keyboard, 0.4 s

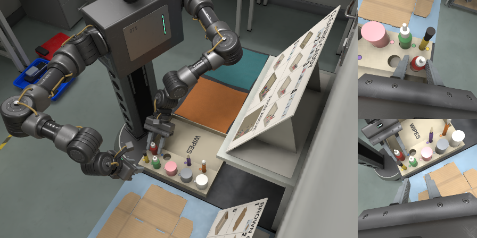R -236 1078 615, 38 83 41, 73 0 -68, 36. L -192 1193 757, -30 77 -57, -88 0 47, 40. Base. Camera 1253, -6 80 60, 100 8 0

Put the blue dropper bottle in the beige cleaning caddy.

L> d3 r7 w5
